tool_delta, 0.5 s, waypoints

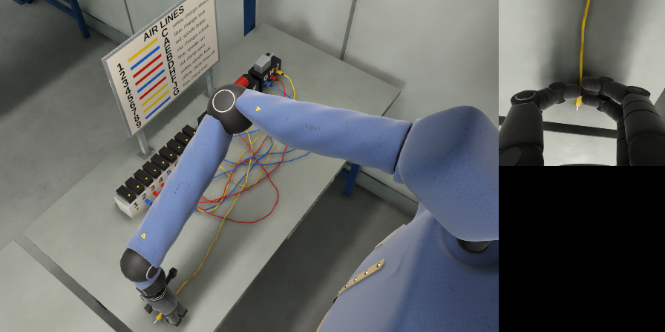R -254 1371 392, -1 100 -1, 85 0 -52, 0, tips 0 -12 158, 15 8 160, -15 10 160. Base. Camera 2230, 0 83 56, 100 0 0

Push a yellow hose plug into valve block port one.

R516493447500500513500t500504498i500497499m500495498
